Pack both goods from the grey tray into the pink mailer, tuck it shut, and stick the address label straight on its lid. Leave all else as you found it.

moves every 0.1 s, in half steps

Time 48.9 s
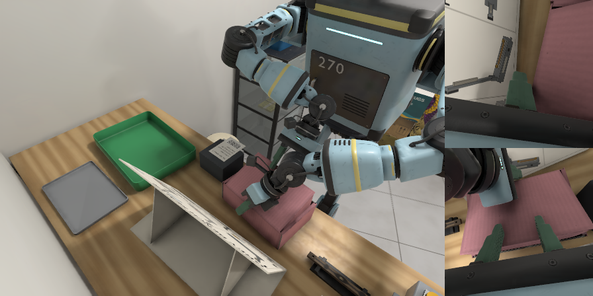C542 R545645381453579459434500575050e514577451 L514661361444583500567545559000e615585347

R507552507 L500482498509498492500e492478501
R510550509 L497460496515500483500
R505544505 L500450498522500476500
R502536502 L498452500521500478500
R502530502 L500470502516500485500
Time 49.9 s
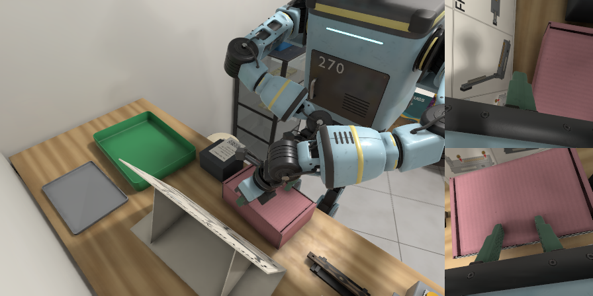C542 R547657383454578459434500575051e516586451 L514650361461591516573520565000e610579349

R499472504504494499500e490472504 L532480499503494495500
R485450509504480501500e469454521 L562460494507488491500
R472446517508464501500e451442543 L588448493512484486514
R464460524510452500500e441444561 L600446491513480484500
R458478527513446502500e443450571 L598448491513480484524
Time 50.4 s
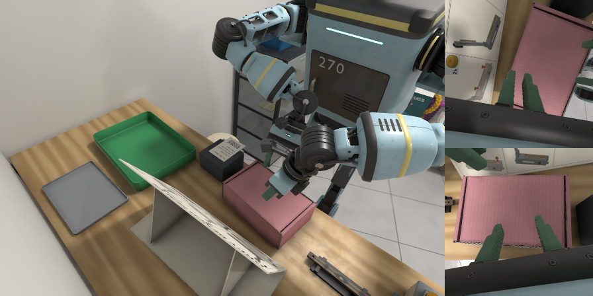C542 R540646387466581452415495552050e506574459 L535637359468593518564507576020e625570340

R456490530514444502500e450456574 L576462493510486486500
R457488532513442502500e456454574 L548476494507492491500
R458490538511442504500e462456575 L522490498
R457490544508444509500e468456576
R458486554504444513500 L500498500502500498500
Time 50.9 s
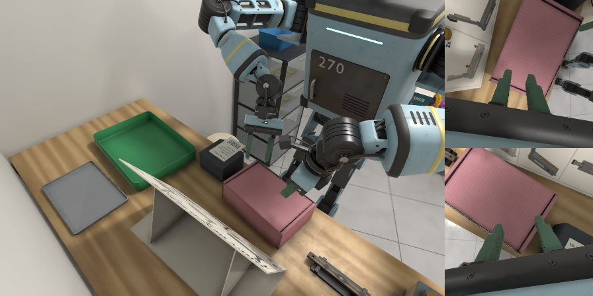C542 R528643397489584448401487500050e495561479 L544632358472594520560501580024e634566337

R460488564501444518493
R460490574496446523500
R461490582488450526489e478506623
R464490589483454529500e483540651
R467490595481456532495e498558669
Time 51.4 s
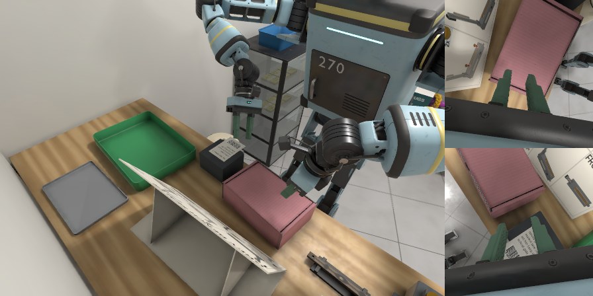C542 R519639419497577436417462458034e489560511 L544633358473594521560500580024e634566337

R470492596477458534500e520560677
R473496594475460533496e541552670
R483516578479464530500e545542630
R493536554482470525500
R504542522489482516500
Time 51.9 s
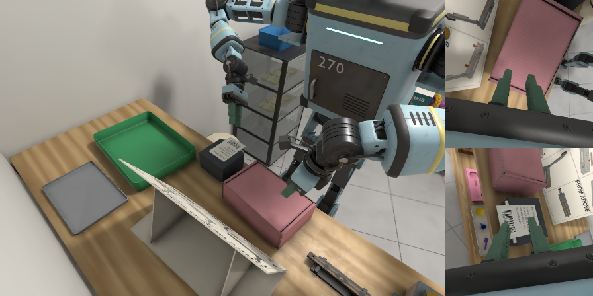C542 R514643439501562422447434446030e497573548 L544633358473594521560500580024e634566337

R508538497
R507524491
R501508496500500500500
hold
R500500502
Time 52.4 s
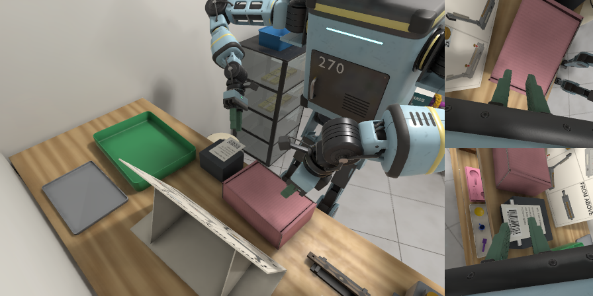C542 R515647438502561421449433446030e497577547 L544633358473594521560500580024e634566337

hold
R504506497
R509516492500500500503
R516528489
R520534486
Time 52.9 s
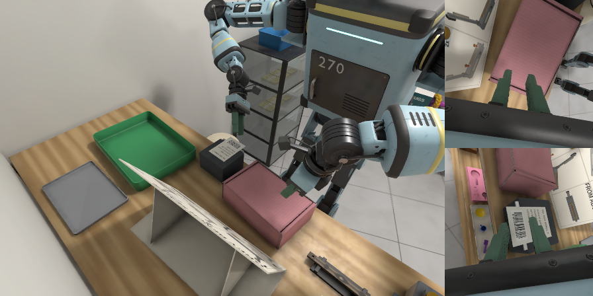C542 R518651436502562421449433446033e496580545 L544633358473594521560500580024e634566337

R516530489
R510522490
R496522487
R485524482
R483518483
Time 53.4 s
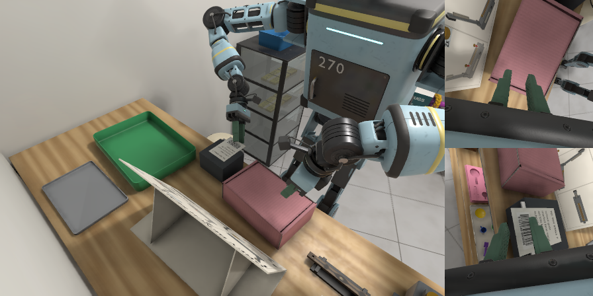C542 R518658432502562421449433446033e495585540 L544633358473594521560500580024e634566337

R487506486500500500493
R492488491
R497476496500500500481
R498472498
R495476497500500500487
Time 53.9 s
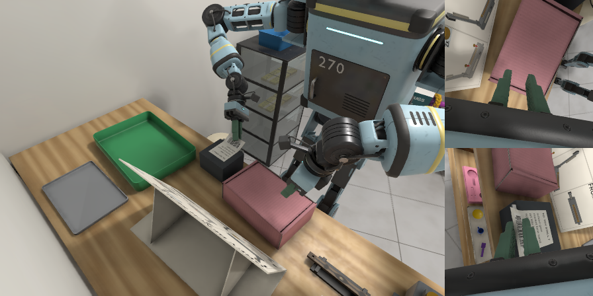C542 R516654431502562421449433446006e494583538 L544633358473594521560500580024e634566337

hold
R502496502
R500498502
hold
hold
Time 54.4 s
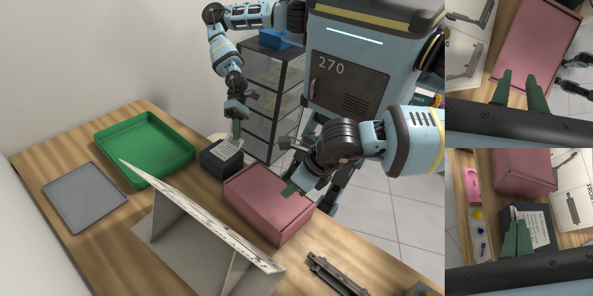C542 R516653431502562421449433446000e494582539 L544633358473594521560500580024e634566337

hold
hold
R500484498
R497468496
R495452493
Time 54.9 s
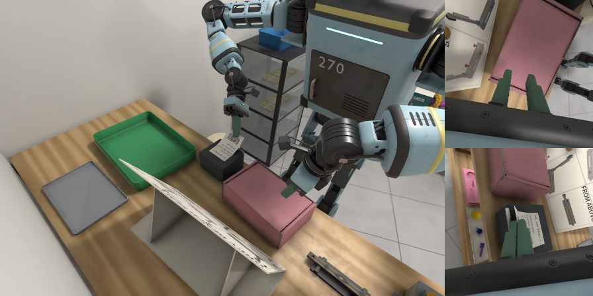C542 R516648430502562421449433446000e494579539 L544633358473594521560500580024e634566337

R495438493e496452501
R495422495e499440504
R499416492e503448506
R505440473496500503500e496482489
R516470449493502507500
